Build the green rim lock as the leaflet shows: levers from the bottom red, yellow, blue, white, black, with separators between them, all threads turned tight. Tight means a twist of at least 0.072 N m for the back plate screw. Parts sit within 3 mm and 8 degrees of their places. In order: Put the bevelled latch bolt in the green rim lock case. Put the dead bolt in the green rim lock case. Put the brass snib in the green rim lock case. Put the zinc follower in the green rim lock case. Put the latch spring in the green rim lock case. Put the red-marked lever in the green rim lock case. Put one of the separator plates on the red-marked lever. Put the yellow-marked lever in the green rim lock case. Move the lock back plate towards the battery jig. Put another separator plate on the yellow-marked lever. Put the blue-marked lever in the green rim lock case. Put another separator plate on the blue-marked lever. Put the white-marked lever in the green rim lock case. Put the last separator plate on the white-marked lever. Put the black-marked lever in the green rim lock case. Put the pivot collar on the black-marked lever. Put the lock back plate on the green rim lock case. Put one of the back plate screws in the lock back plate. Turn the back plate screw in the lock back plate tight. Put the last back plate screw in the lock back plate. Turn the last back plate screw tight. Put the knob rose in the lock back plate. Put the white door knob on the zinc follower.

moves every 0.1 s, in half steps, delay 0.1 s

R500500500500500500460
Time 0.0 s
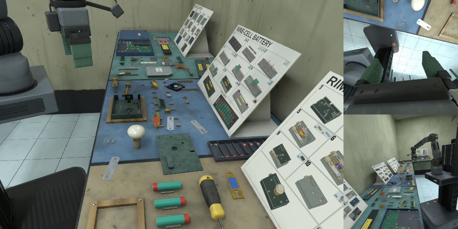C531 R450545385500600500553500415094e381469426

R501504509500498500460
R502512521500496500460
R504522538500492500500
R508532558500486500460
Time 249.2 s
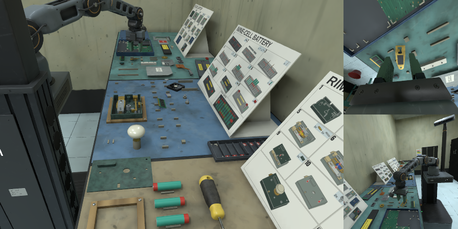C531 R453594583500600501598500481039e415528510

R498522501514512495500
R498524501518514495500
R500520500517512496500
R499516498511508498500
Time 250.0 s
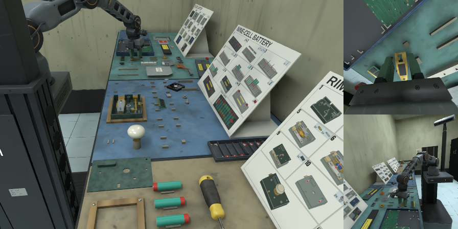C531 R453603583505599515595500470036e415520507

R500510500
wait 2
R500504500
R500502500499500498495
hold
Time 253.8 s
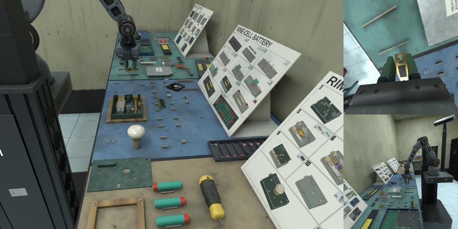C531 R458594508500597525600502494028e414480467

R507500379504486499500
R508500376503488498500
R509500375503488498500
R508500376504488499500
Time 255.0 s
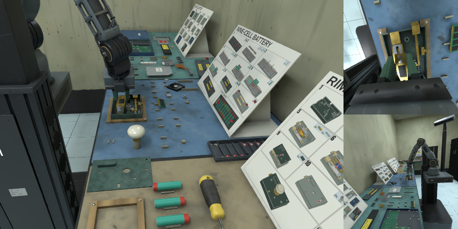C531 R462595435496594533599499516028e418478432

hold
hold
hold
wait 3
R496500512
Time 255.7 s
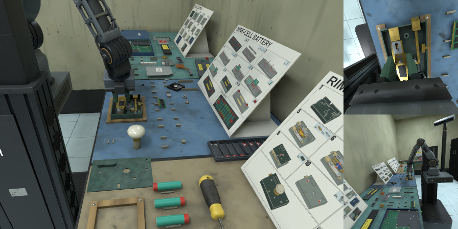C531 R463595434496594533599499517028e419479431

R491500523
R489500527
R488500525
R493500514
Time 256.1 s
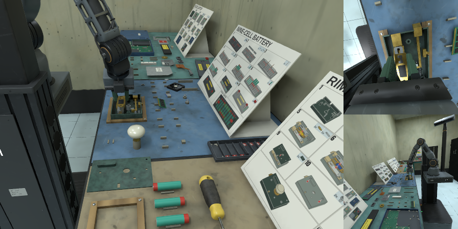C531 R461596438495594533599499517028e418478433

R498502504
R500504500
R501506502
R500508500
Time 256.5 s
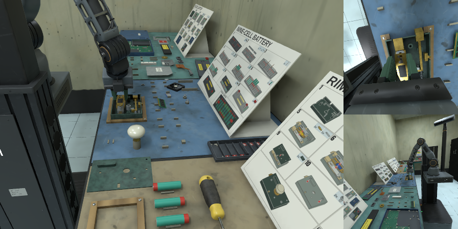C531 R460596440495594533599499517028e418478433

R500508500
R500508500
R500510500
R500512500
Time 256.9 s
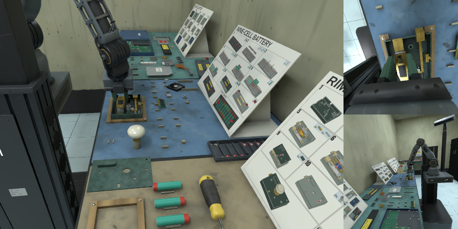C531 R460598440495594533599499517028e419479433

R500512500
hold
hold
hold
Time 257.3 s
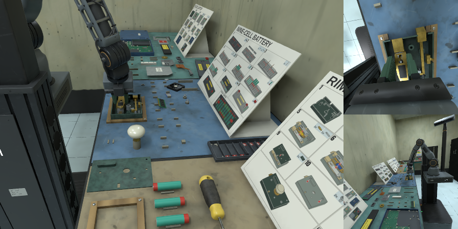C531 R460600440495594533599499517028e421480433

R500498500
hold
R499498498
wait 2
R500502500
R500504500
R500504500
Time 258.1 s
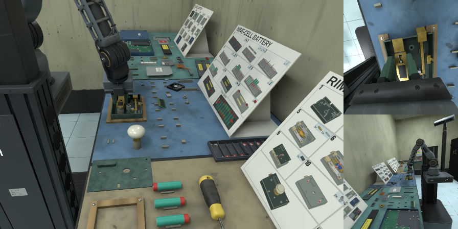C531 R460600440496594533599499517028e421480433

hold
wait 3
R500500500
R500498500
R500496500
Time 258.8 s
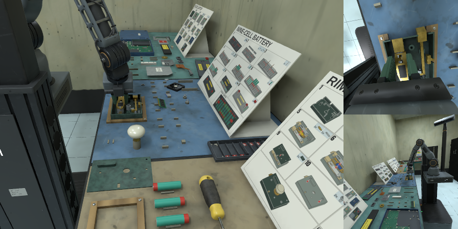C531 R460600440496594533599499517028e421480433

hold
R500500500
R500502500
hold
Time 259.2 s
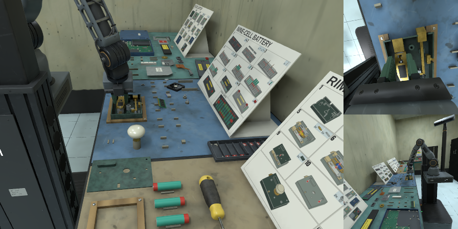C531 R460600440496594533599499517028e421480433

hold
hold
R500502500
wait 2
R500500500499500498510
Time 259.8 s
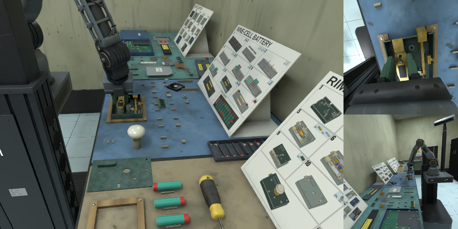C531 R460600440496594533599499517028e421480433

R500500500499500498505
hold
hold
hold
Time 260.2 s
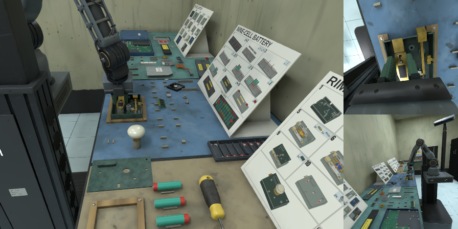C531 R460600440496594533599498517028e421480433

hold
R500498500
R500490500
R500478500
R500466500
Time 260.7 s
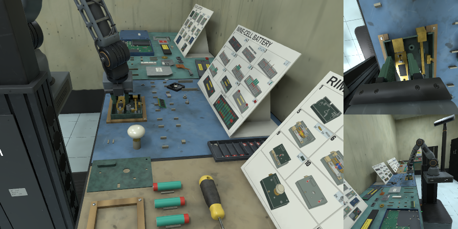C531 R460599440496594533599498517033e420479433

R500460500
R500466500
R500478500
R501490502
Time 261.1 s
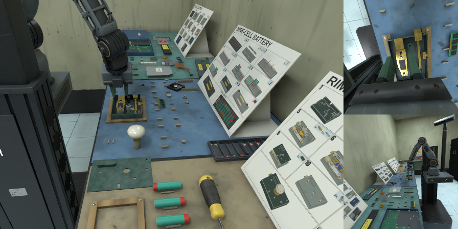C531 R460592440496594533599498517033e414476434

hold
R500500500
hold
R501500502501502502492
R505500514498510504500
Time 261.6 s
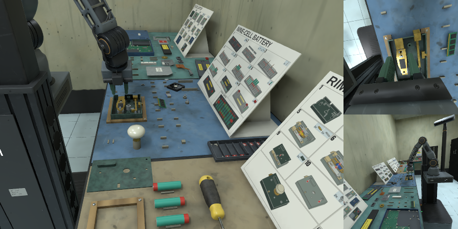C531 R460590440496594533599498517033e413475435

R508502526495520506500
R511502538494532509500
R514504546493546514500
R514504546491552516500
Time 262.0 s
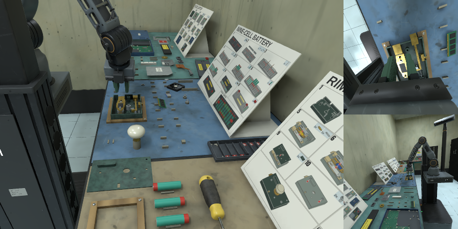C531 R462591445496595530600503501025e413475437

R512504543490554514500
R513502540490556514500
R514502539490556514500
R513502537491558511500
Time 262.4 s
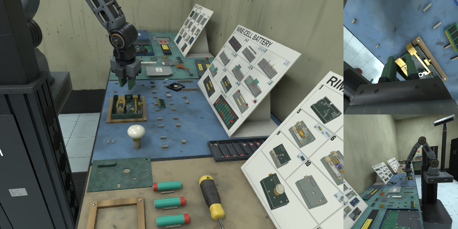C531 R465592455497597524591513460025e415476442

R510502537491558511500
R509502535491558511500
R511502534491556508500
R511502534491556508500
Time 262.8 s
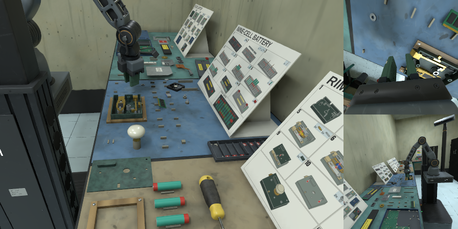C531 R467592463497598518563516424025e416477447

R512502535491558508500
R512504535492558506500
R510504537492558506500
R510502537491558504500
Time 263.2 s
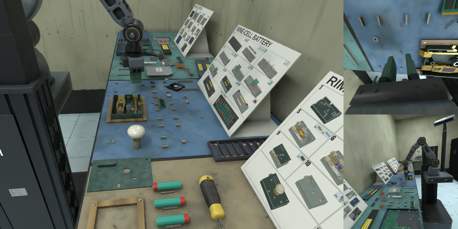C531 R470593471498599512524512404025e418478452

R513502537491558504500
R513504540492560503500
R512504543494558502500
R514506546493556500500
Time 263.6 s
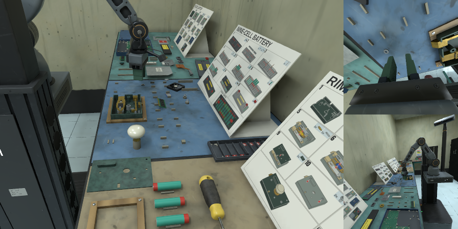C531 R472593480499600505480505402025e420481457

R514510546493550500500
R510514537496536501500
R506514523497524499500
R504508509
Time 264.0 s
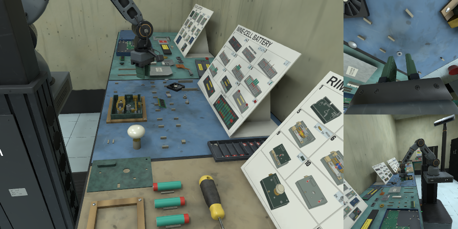C531 R475596489500600500446500416025e423484463

hold
R500498500
hold
hold
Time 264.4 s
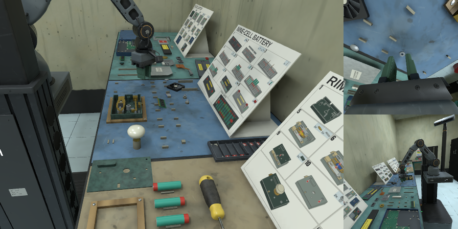C531 R476597490500600500442500418025e424485464

hold
hold
R499516498500502500500
R498532494
R499536496
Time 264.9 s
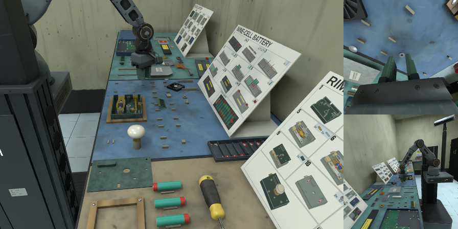C531 R475599490500600500442500419025e425486464

R499532498
R499528498
R499524498
R500514500
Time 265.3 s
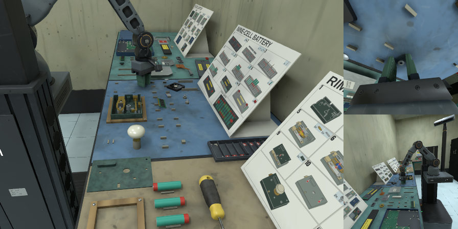C531 R475606489500600500442500419025e428489466

hold
hold
R500504500500500500495
hold
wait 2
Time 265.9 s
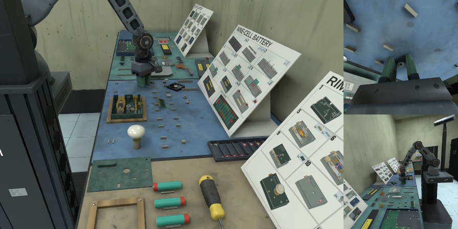C531 R475606489500600500442500419025e429490466

R500504500500500500495
hold
R498504501500500500495
hold
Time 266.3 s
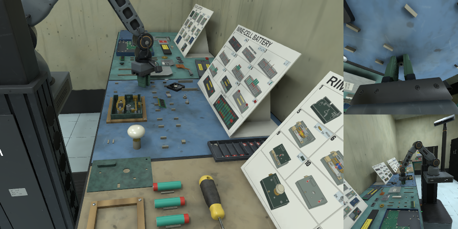C531 R475606489500600500442500419015e429490466

R500504500500500500495
hold
hold
hold
R501490502500500500490
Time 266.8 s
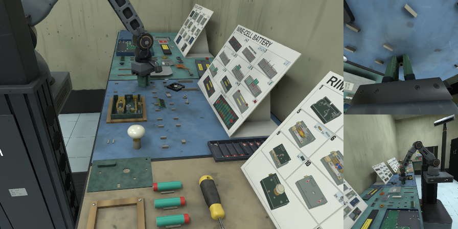C531 R475606489500600500442500419014e429490466

R500474500
R497454488500506500500
R494446470500514500500
R488456436500522500500
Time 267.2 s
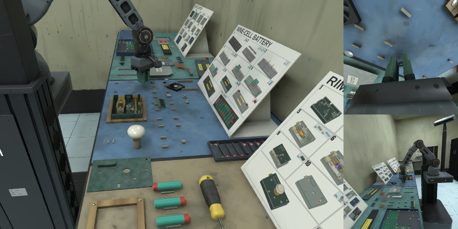C531 R475599487500600500439500421014e426487464

R482472406498530501500
R478486389498538501500
R476496386500544500500
R476500386499546498500
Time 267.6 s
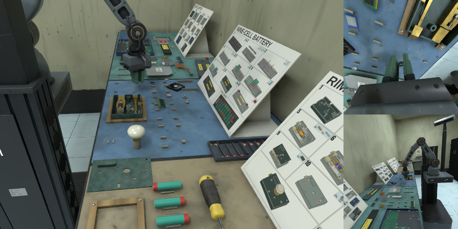C531 R471594466500600500421500439014e419479454

R477500385497544499500
R477500385498542501500
R477500385498540501500
R479504401497532499500
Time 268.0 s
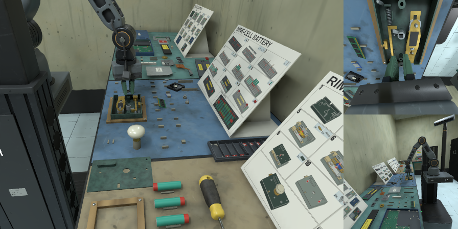C531 R466594441500600500405500468014e416476443

R484510419497522499500
R489514445498514501500
R494514470
R499508488499502498500
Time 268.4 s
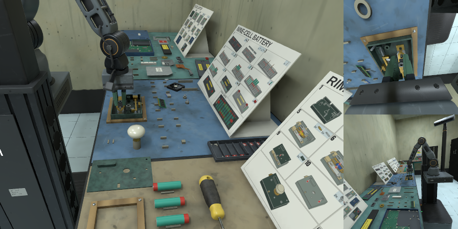C531 R462596425500600500401500483014e415476435

hold
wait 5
R499502498
R501502497
R501502497
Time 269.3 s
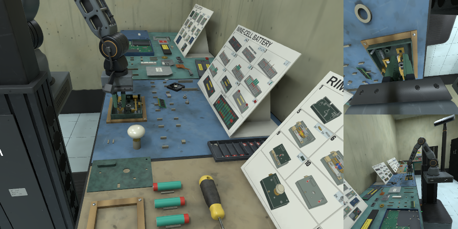C531 R462597424501600499401501484014e416477434

R500502500
R500504500
R500506500
R500506500
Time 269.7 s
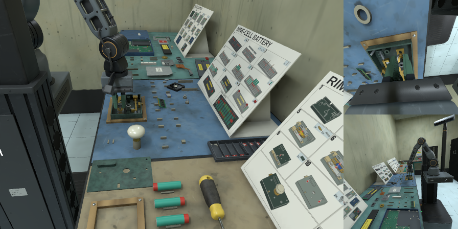C531 R463597424501600499401501484014e416477434

R500508500
R500510500
R500510500
R500506500
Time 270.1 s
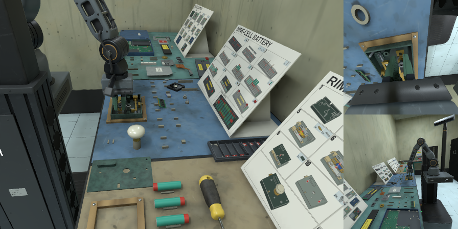C531 R463599424501600499401501484014e418478434

hold
hold
R500504500
R500510500
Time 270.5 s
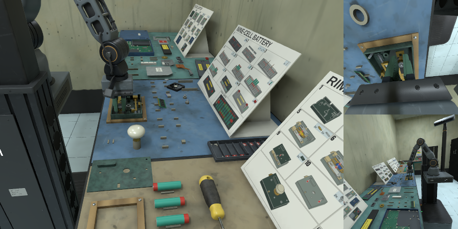C531 R463600424501600499401501484014e419478434

hold
hold
R498500501500502500500
hold
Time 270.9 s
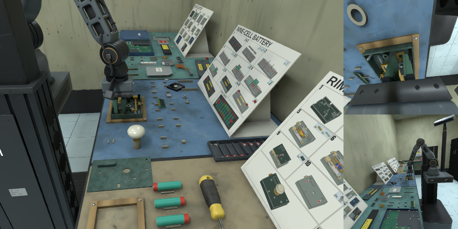C531 R463601424501600499401501484014e420479433

hold
R500500500501500502510
R500500500501500502506
hold
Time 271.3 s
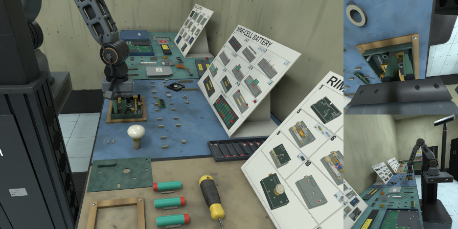C531 R463601424500600500401500485014e420479433

hold
hold
hold
R500498500
R500490500
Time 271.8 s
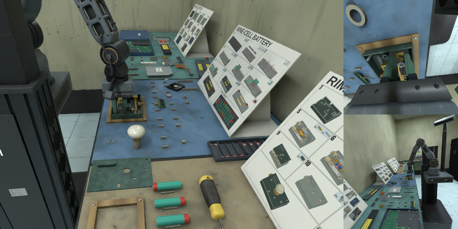C531 R462601424500600500401500485020e420479433

R500478500
R500466500
R500460500
R500466500
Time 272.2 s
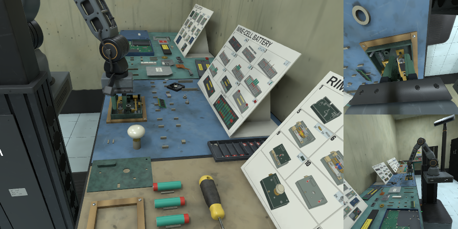C531 R462597424500600500401500485020e416477434

R500478500
R501490502
hold
hold
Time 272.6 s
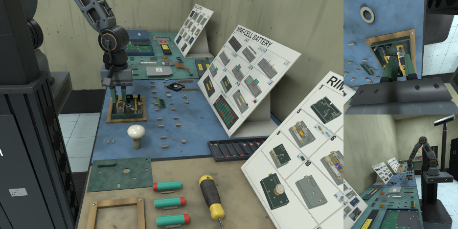C531 R462592424500600500401500485020e412475435

hold
R499496491500488500500
R498494482500476500507
R496492476500462500500
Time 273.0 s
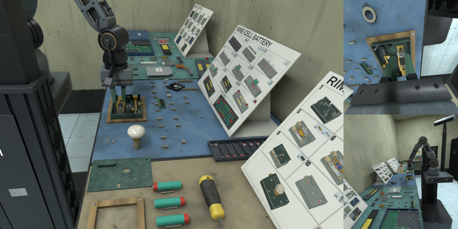C531 R462591423500600500402500478020e412475435

R496490473500448500500
R495490472500440500500
R496492473498440501500
R498492475498438501500
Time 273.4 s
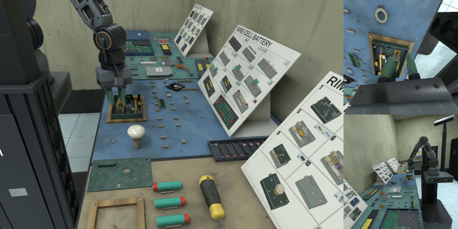C531 R461589417500600500419500442027e410474433

R496492476500438500500
R496492476501438502500
R496490476501436502500
R498490475500436500500
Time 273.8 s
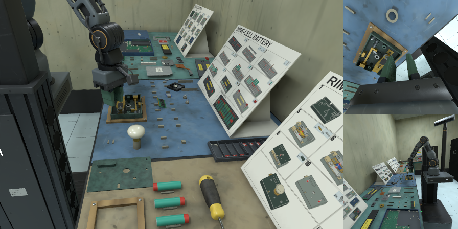C531 R461587412500600500455500411027e409474431

R496490473500438500500
R495492472500442500500
R495492472500446500500
R497492478500462500500
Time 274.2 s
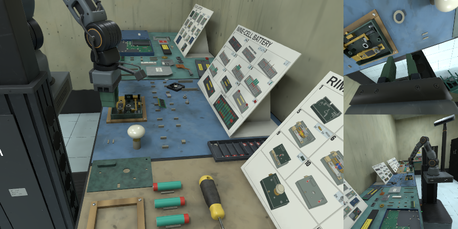C531 R460585405500600500500500400027e407474430

R497494485500478500500
R497498492498488501500
hold
R501500502
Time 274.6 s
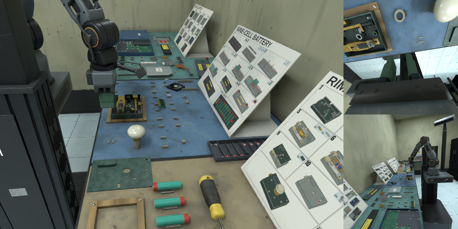C531 R459584403499600500516500401027e407474429

hold
hold
B492500500
B478500500
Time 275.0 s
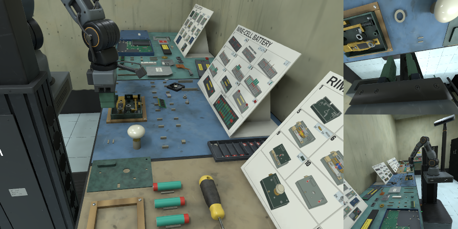C531 R459584403499600500516500401027e407474429

R501500494 B464500500
B453500500
B447500500
B444500500
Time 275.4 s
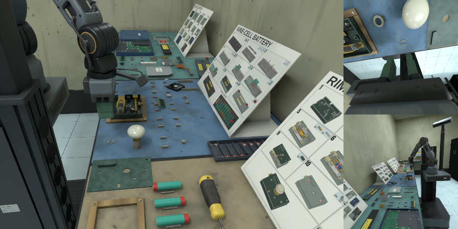C531 R462584385499600500516500401027e409474414

B447500500
B453500500
B465500500
B477500500
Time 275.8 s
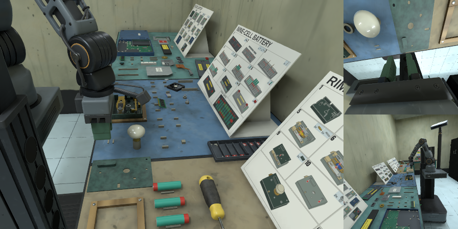C531 R466584363499600500516500401027e413474392

hold
hold
hold
hold
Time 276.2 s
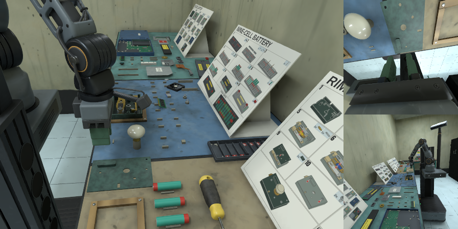C531 R466584360499600500516500401027e414474386

hold
hold
R499510503
R499522503
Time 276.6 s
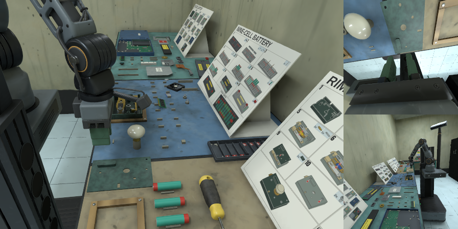C531 R466584360499600500516500401027e414474386

R499536506
R498542508
R499536506
R499522503501498497500
